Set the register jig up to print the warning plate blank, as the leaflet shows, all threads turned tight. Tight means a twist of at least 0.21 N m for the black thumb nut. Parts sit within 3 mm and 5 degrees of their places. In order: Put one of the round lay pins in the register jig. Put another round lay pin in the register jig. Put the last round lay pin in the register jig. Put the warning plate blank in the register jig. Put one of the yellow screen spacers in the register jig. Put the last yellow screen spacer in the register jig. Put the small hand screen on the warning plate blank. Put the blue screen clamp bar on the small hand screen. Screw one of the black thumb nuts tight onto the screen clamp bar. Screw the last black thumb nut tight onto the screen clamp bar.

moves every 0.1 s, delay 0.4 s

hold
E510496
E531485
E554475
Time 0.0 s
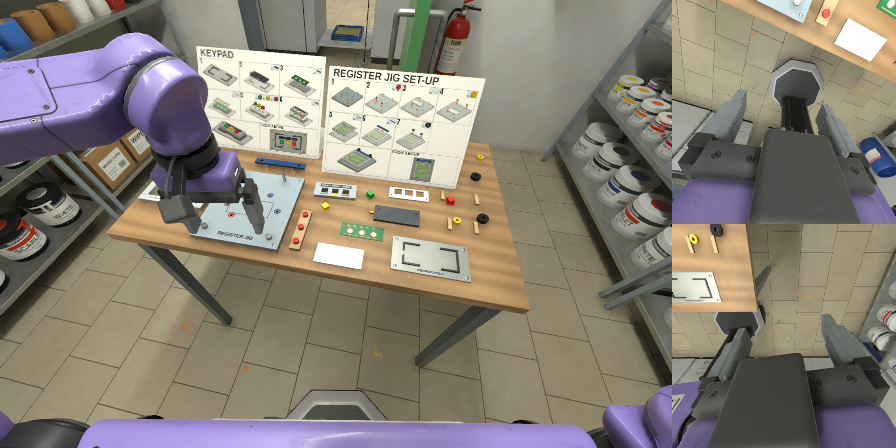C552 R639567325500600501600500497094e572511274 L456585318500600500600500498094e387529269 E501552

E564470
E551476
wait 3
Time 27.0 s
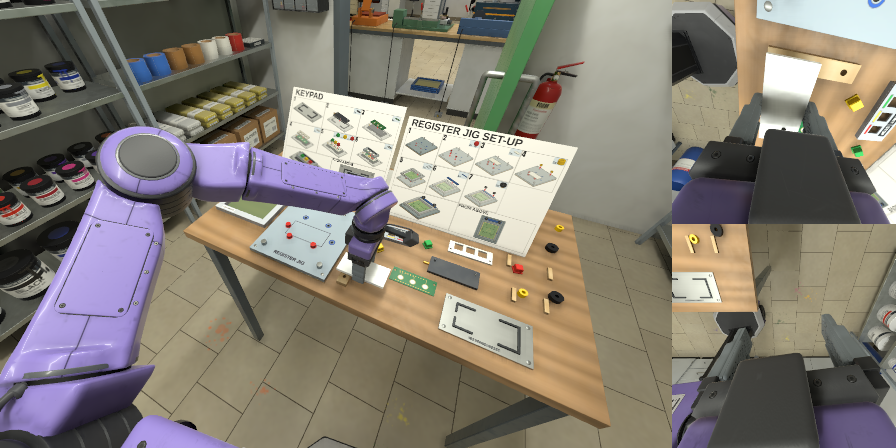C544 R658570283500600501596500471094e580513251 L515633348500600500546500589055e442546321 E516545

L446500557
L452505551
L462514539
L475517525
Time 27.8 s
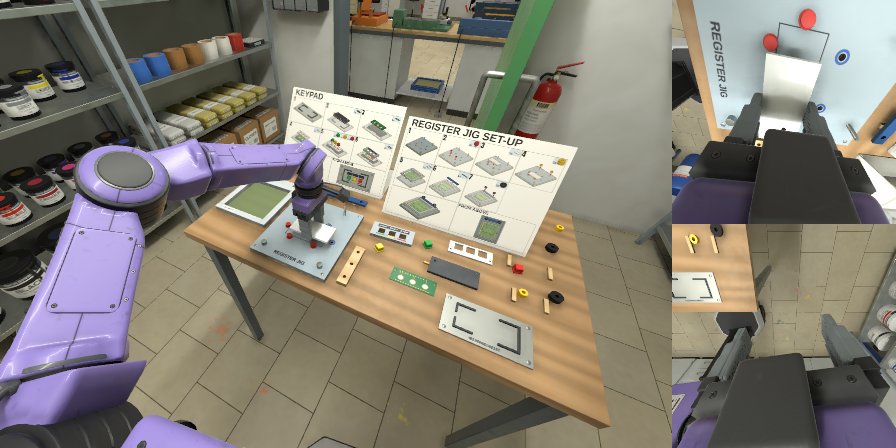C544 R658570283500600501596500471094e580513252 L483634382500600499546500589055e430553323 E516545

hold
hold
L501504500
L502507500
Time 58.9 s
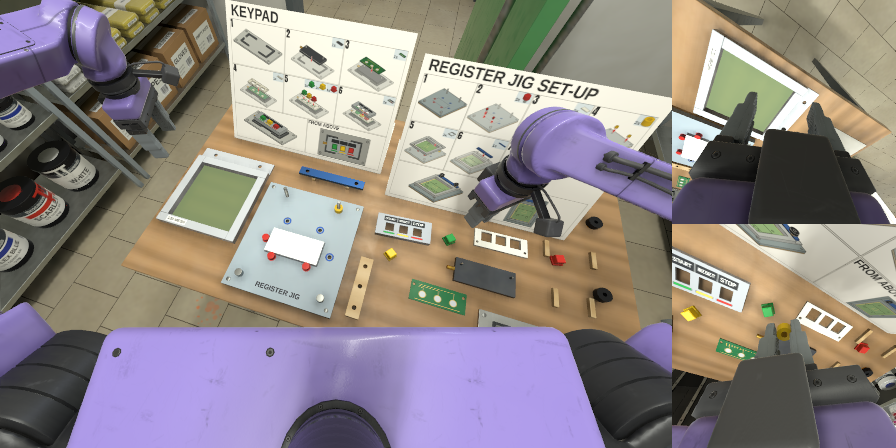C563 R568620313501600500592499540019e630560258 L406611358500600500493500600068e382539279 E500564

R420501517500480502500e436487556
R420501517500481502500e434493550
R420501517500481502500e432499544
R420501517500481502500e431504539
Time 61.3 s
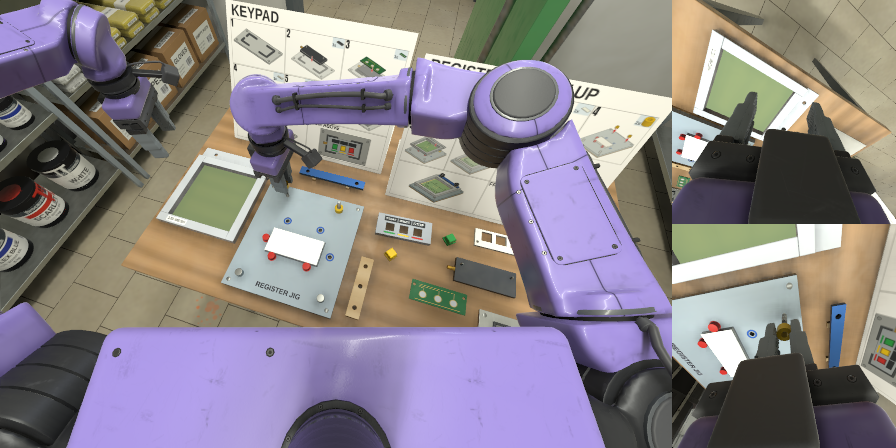C563 R470626338500600500531500595019e548554311 L406611357500600500493500600068e382539279 E500564

R500504499
hold
hold
hold
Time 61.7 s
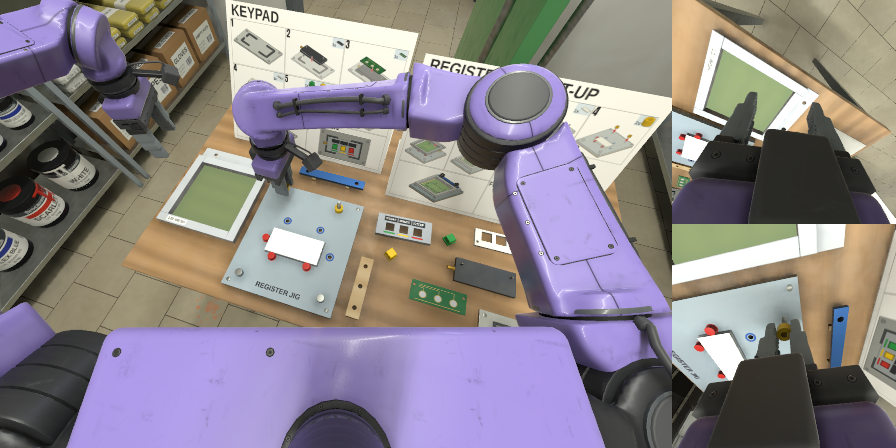C563 R470628338500600500531500595019e548555311 L406611357500600500493500600068e382539279 E500564

R500509500
R500516500
R500522500
R500520500e499513502
R500514500
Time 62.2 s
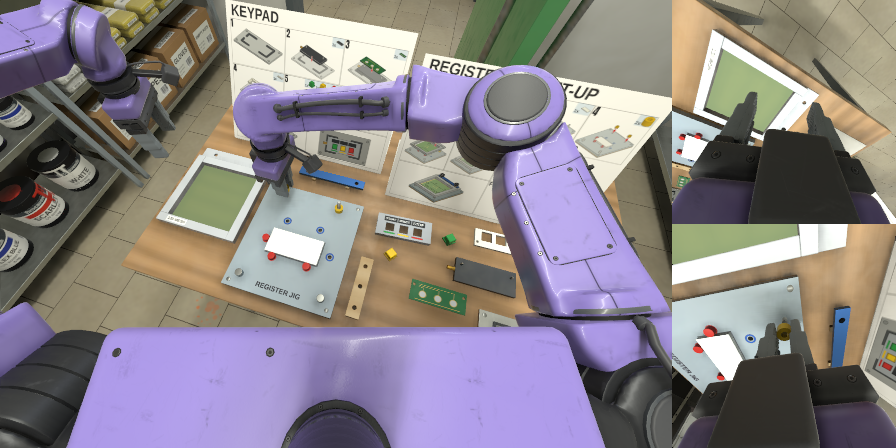C563 R470629338500600500531500595019e548555311 L406611357500600500493500600068e382539279 E500564

hold
hold
hold
R501501500500500500515 L500500500500500500472
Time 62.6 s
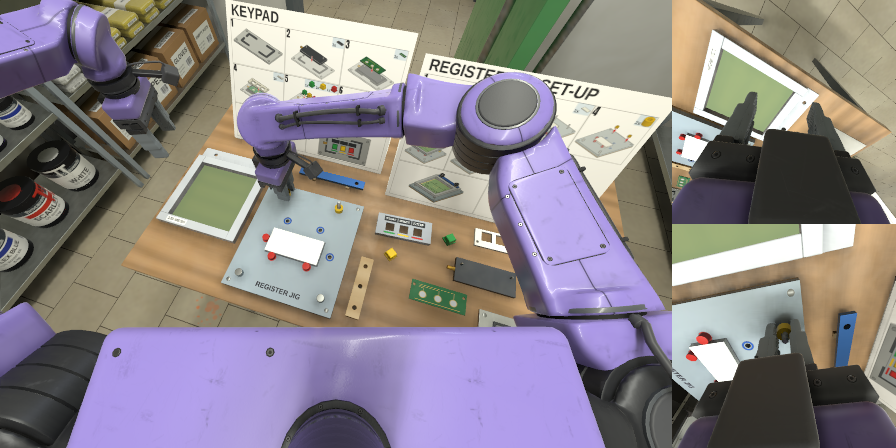C563 R470634338500600500531500595019e547558312 L406611357500600500493500600068e382539279 E500564

hold
hold
hold
R500497499 L502501500500501500500
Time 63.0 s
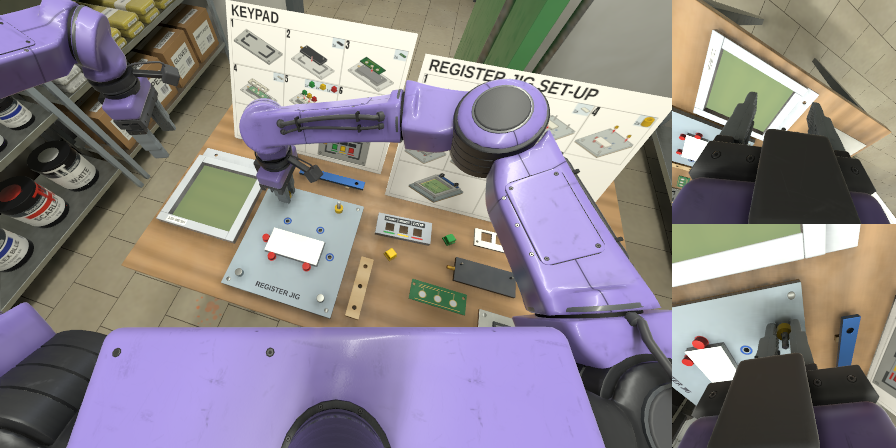C563 R470636338500600500531500595019e547560312 L406611358500600500493500600068e382539279 E500564

R500485500 L511506501500505500500
R501470500 L523513503500510500500
R511459498 L537521505500515500500
R524456494e528473498 L547526507500519500500
R543463490e546474498 L553529507500522500500
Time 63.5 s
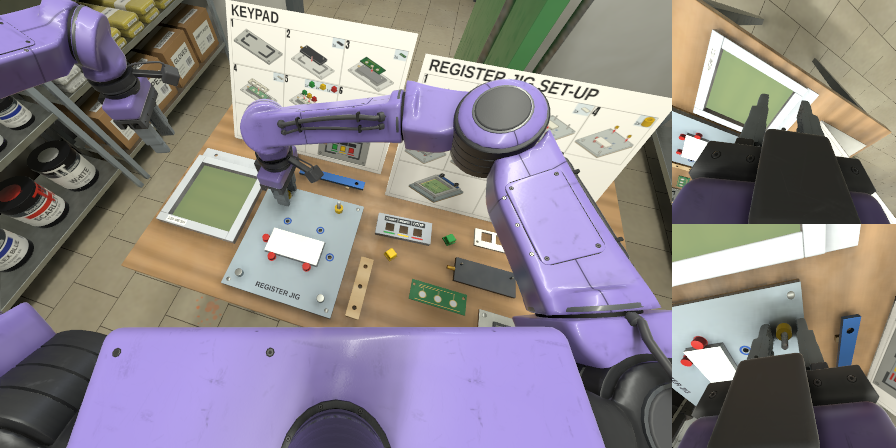C563 R470636338500600500531500595034e547560312 L406611358500600500493500600040e382539279 E500564

R558473487e560478496 L553531507500522500500
R568482485e568480492 L546531506500519500500
R573486483e572486488 L535529504501514499500
R575488482e573488482 L521521502501509499500
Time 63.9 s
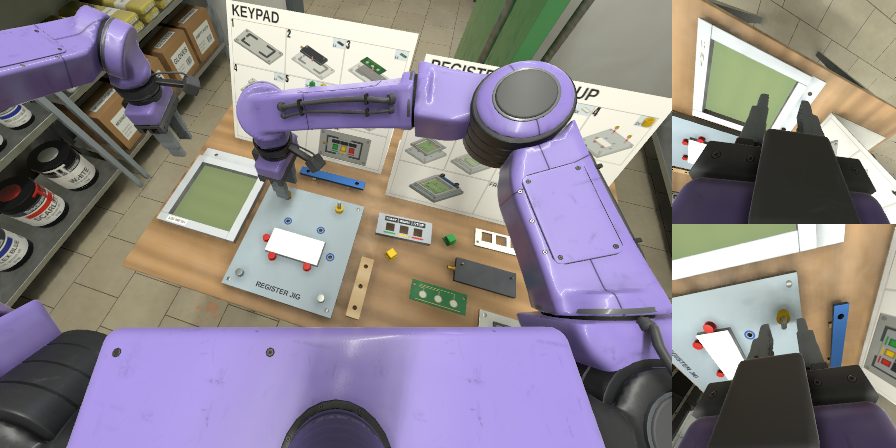C563 R473626337500600500531500595034e551553311 L415617359500600500506500600040e385540284 E500564

R575489482e572492477 L510512501
R575489482e571494471
R575489482e569498466
R576489482e568502460
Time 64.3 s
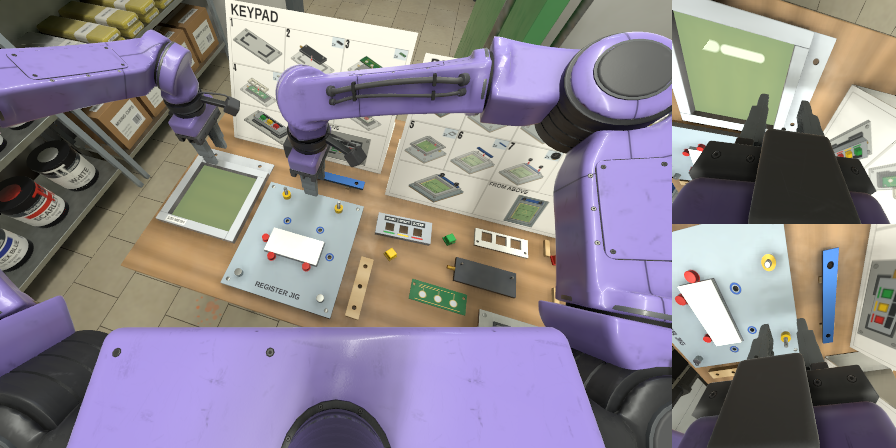C563 R491618333499600501531499595034e570546309 L429626361499600499527501596040e391542292 E500564

R575489482e564506455
R568491483e556509455
R557492486e545510459
R538495490e529508472
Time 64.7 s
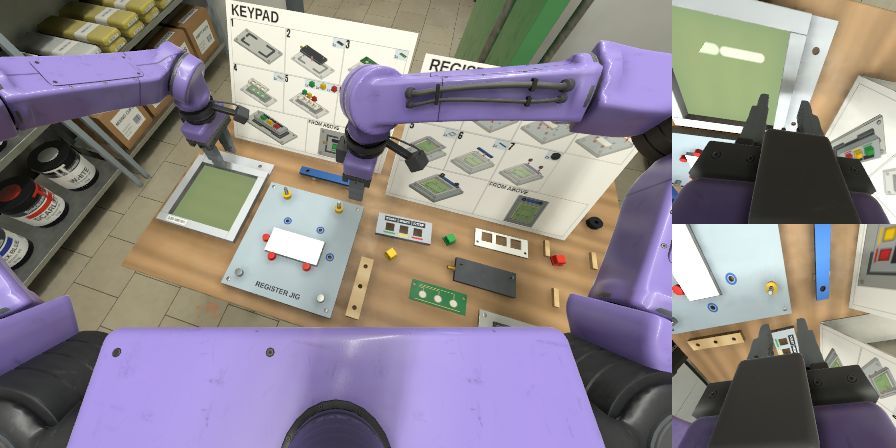C563 R514615327499600501531500595034e593544301 L432629361500600500531500595040e393543293 E500564

hold
hold
hold
R501500500500500499500
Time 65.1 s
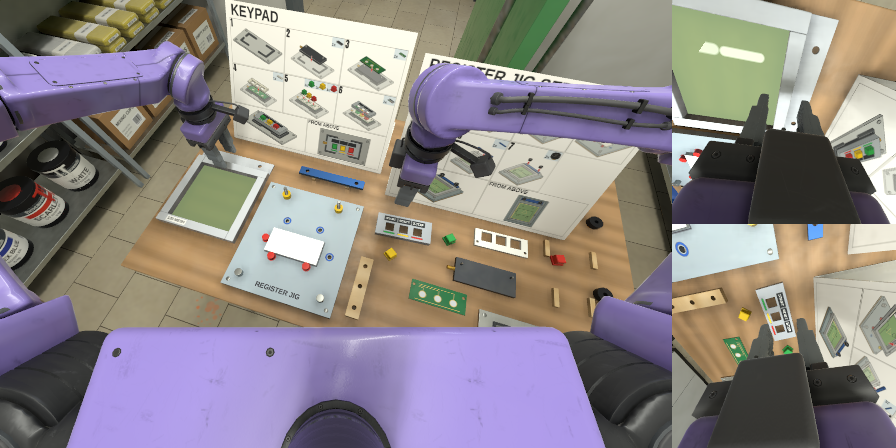C563 R535612322499600501531500595034e612546287 L432629361500600500531500595040e392543293 E500564

hold
L501501500
L501510501
L500519502
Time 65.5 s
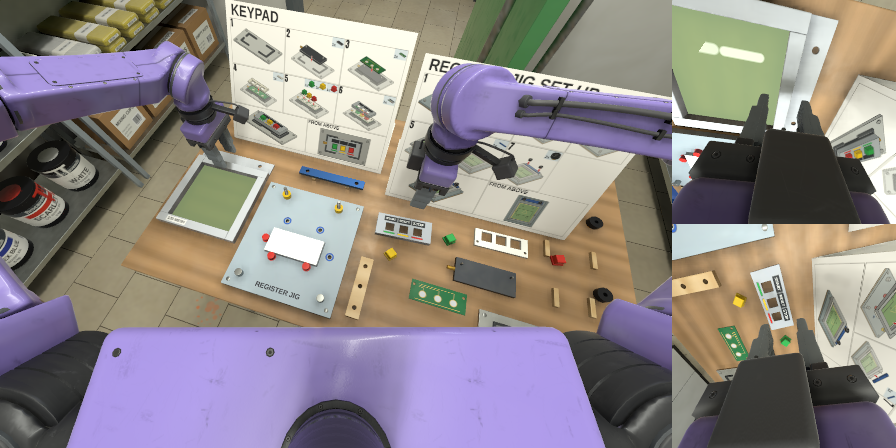C563 R541611321499600500531500595034e616548283 L432629361500600500531500595040e393543293 E500564

L500524502
L500523502
L501520501
L500516500
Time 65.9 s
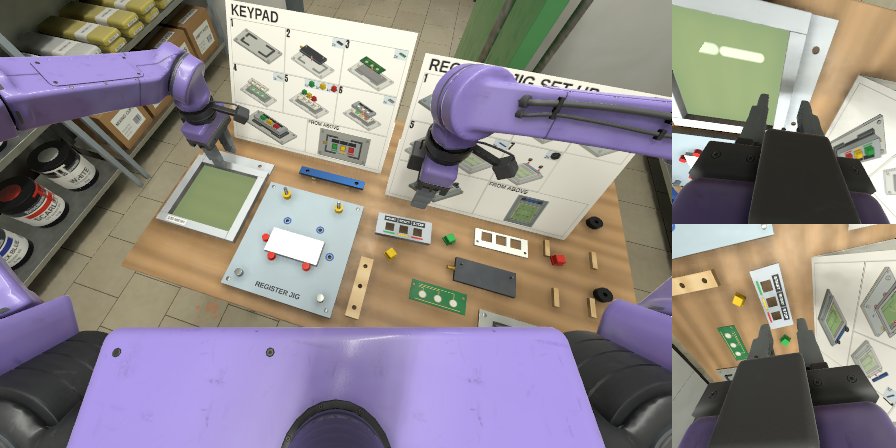C563 R541611321500600500531500595034e615547283 L432629361500600500531500595040e393543294 E500564

L500511500
hold
hold
hold
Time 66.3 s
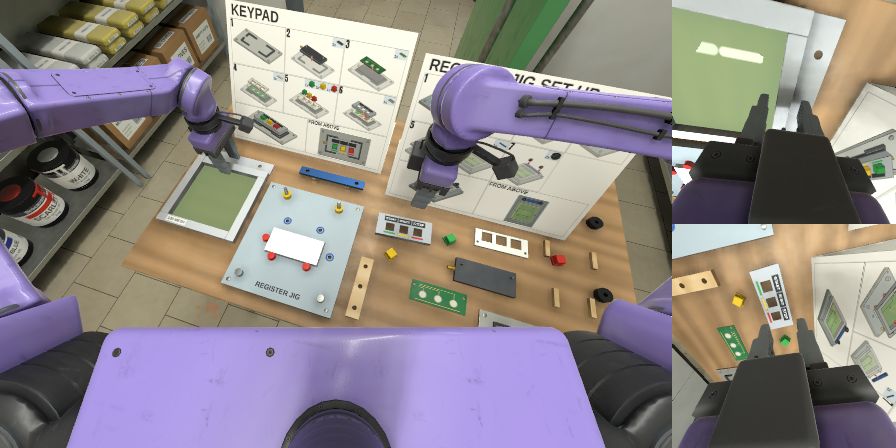C563 R541611321500600500531500595034e615547283 L432637362500600500531500595040e393547296 E500564

hold
L501500499500499500460
hold
hold
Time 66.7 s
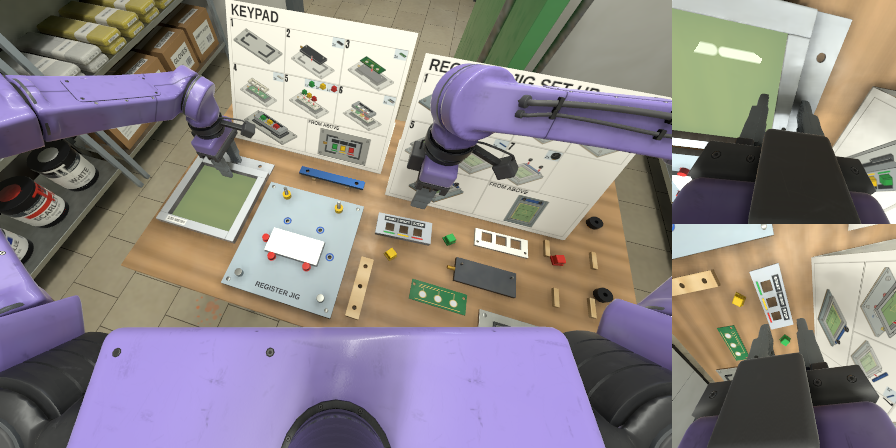C563 R541611321500600500531500595034e615547283 L432639362500600500531500595040e394548296 E500564

L500500500500500500500
L500499500
L500491500
L500481500
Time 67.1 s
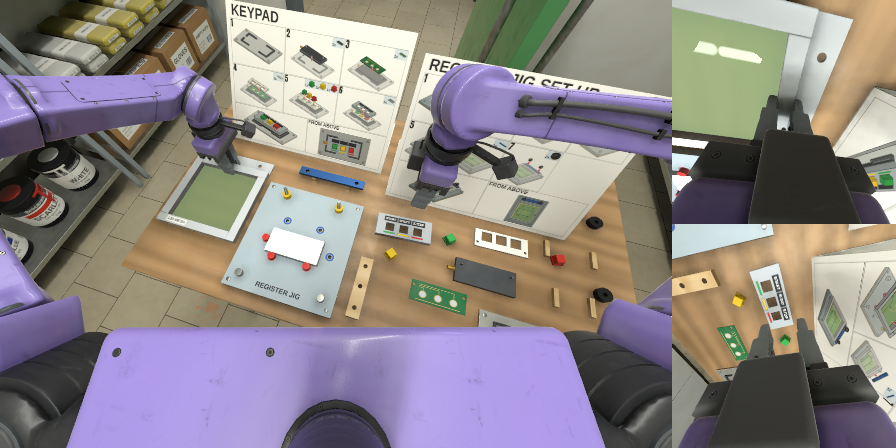C563 R541611321500600500531500595034e615547283 L432640362500600500531500595020e394548296 E500564

L500467500
L501456499
R500500499 L506449496
L513451491
L528464481
L542479471
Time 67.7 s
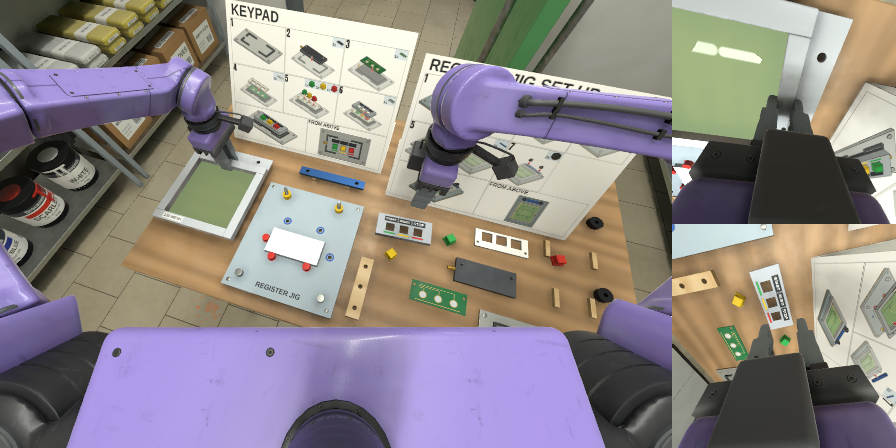C563 R541611321500600500531500595034e616547283 L432634362500600501531499595020e393546295 E500564

L554491463
L559496459
L562498458
L561499457
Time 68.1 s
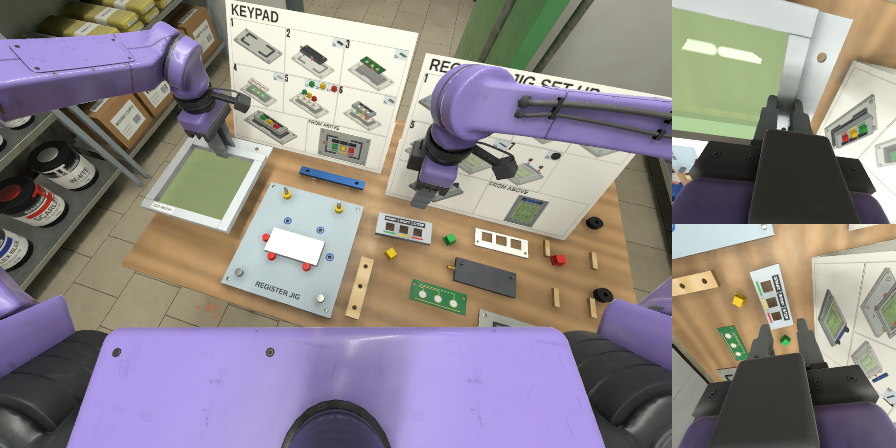C563 R541611321500600500531500595034e615547283 L437620358501600501531499595020e393540292 E500564

L562499457
L561499457
L561500458e532489514
L558502460
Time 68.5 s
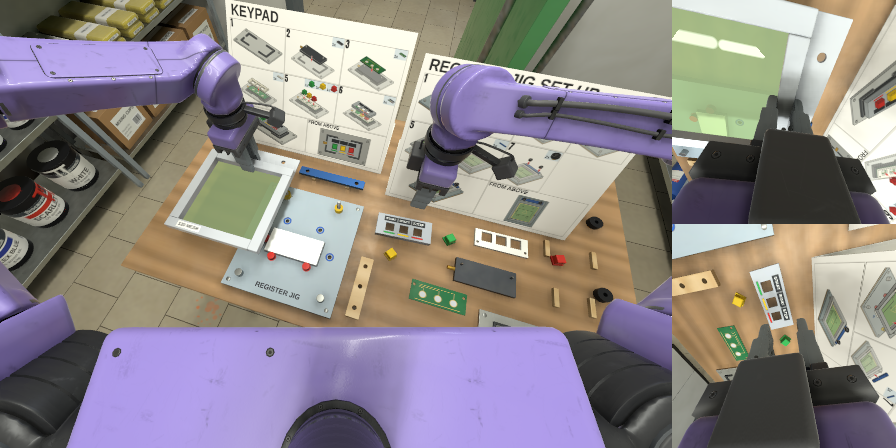C563 R541611321500600500531500595034e615547283 L455619346500600501530499595020e396536292 E500564

L545511469
L530519478
L515518488
hold
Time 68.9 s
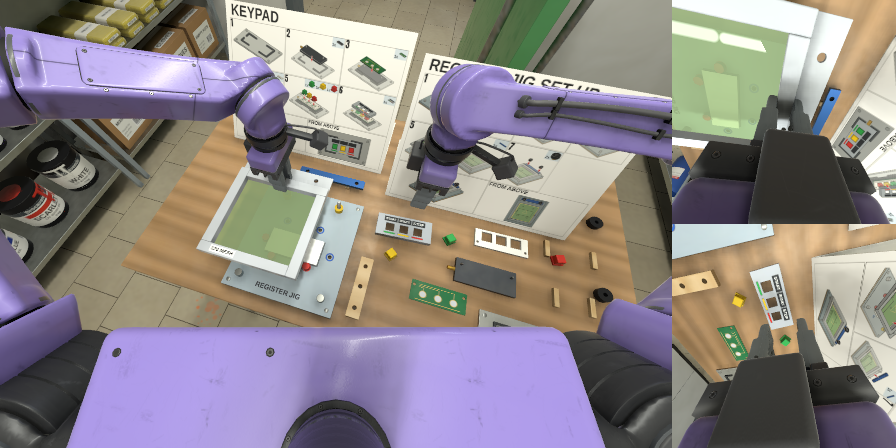C563 R541611321500600500531500595034e615547283 L474619333500600501530499595020e403533295 E500564

L502504498
hold
hold
hold
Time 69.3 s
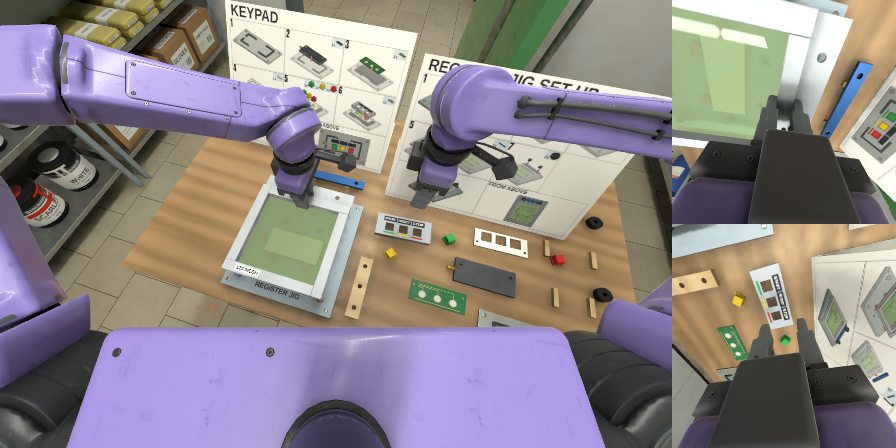C563 R541611321500600500531500595034e615547283 L483624326500600501531499595020e411533300 E500564

L500503500
L500507501
L500509500
L501509500
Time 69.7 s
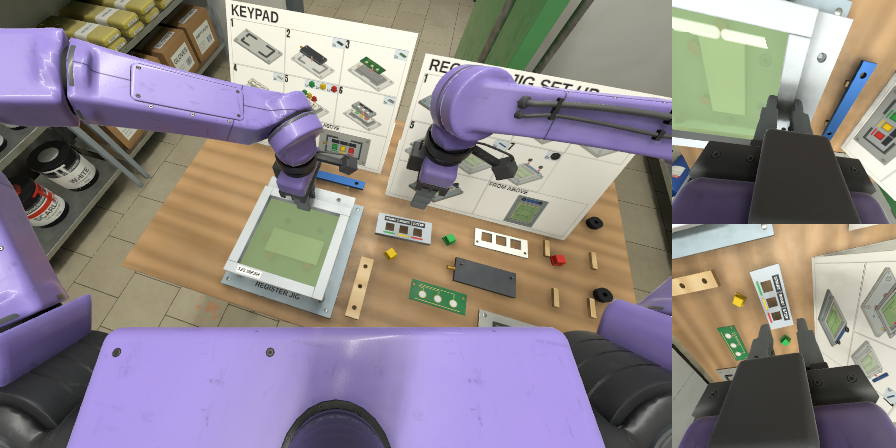C563 R541611321500600500531500595034e615547283 L483624326500600501531499595020e412533300 E500564

L501506499
hold
L500501499
hold
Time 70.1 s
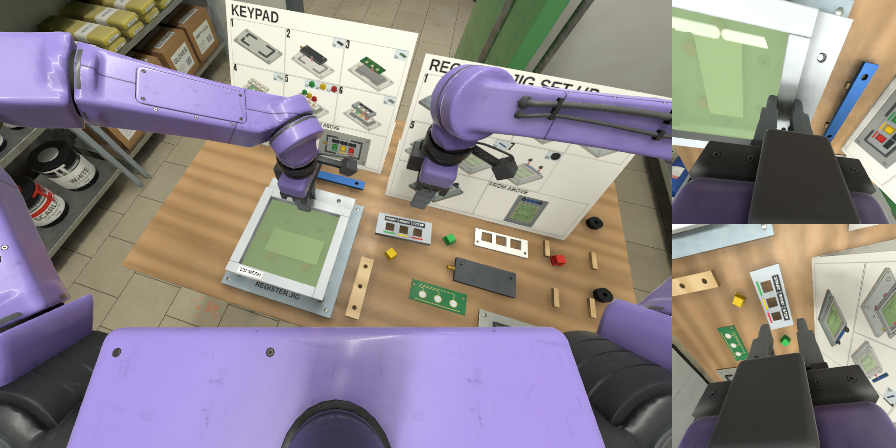C563 R541611321500600500531500595034e615547283 L484627326500600501531499595020e412534301 E500564

hold
L500504500
L500509500
L500512500
L499511500
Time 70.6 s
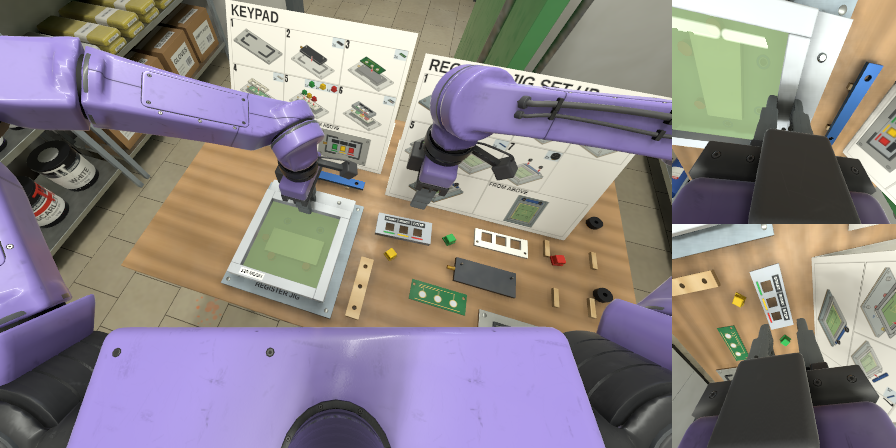C563 R541611321500600500531500595034e615547283 L484628326500600501531499595020e413535302 E500564

L499507499
hold
hold
hold
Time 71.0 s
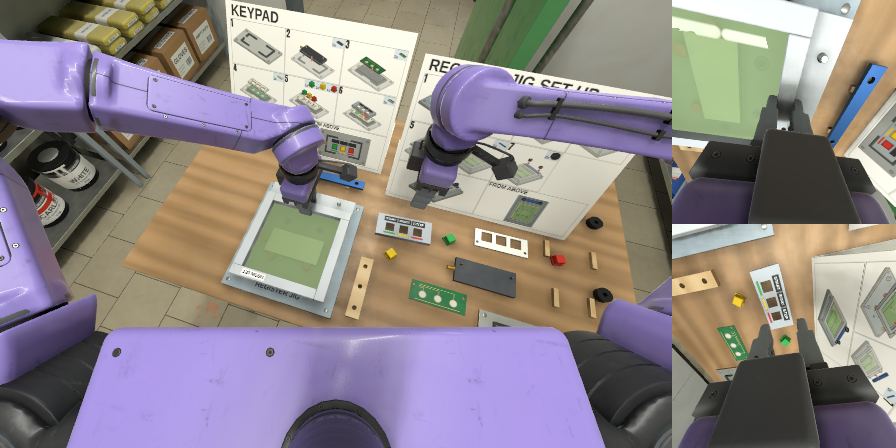C563 R541611321500600500531500595034e615547283 L484631326500600501531499595020e413536302 E500564

R500500500500500500506 L500500500500500500516
hold
hold
hold
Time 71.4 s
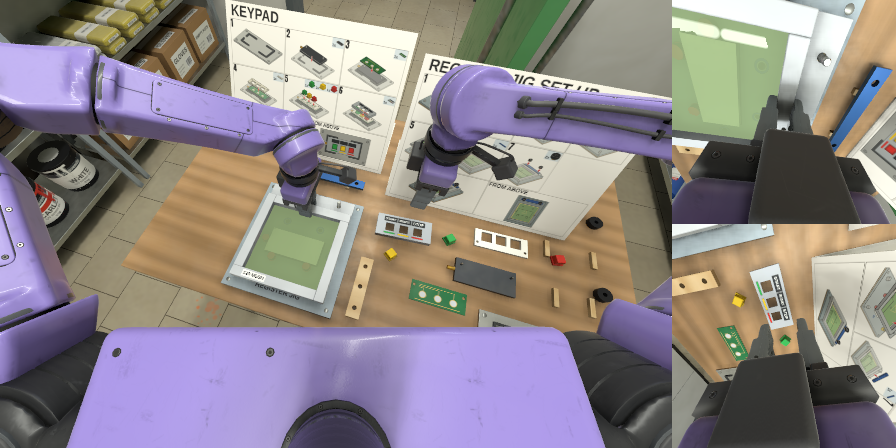C563 R541611321500600500531500595034e615547283 L484632326500600500531500595020e414537303 E500564

R498500501 L500498500
R489503507 L499486500
R477506515 L494472499
R463511524 L477465499
R453514531e456499540 L458467498
R446516534e449503542 L440475497
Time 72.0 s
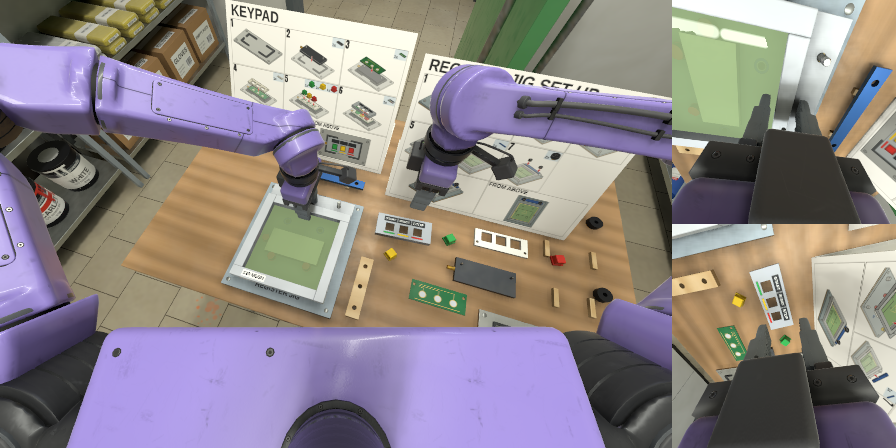C563 R541611321500600500531500595040e615547283 L484632326500600500531500595036e414537303 E500564

R442517536e446507540 L430482495
R442517537e443509537 L425487495
R443517537e443511532 L424489494
R443517537e441514528 L423490494
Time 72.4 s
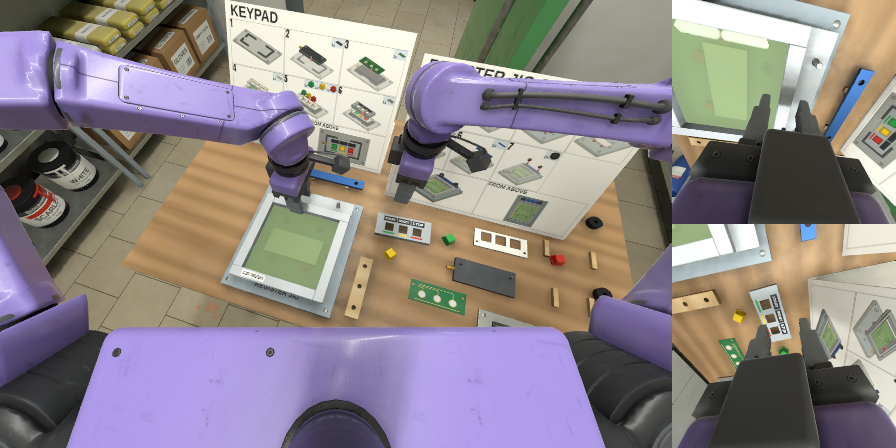C563 R532614327500600500531500595040e606546292 L478623326500600501531499595036e407533298 E500564

R445518535e440517524 L423490494
R453520529 L423490494
R464521522 L423490494
R478517514 L424490494e464551447
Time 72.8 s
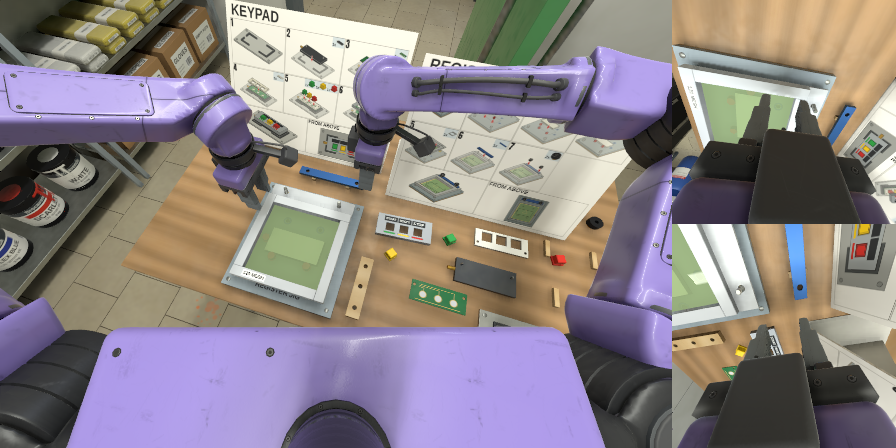C563 R515619338501600499531500595040e589548304 L457618325501600501531499595036e389533284 E500564

L426490494e469569454
L433492495e476577463
L443494495499500502500
L461497496
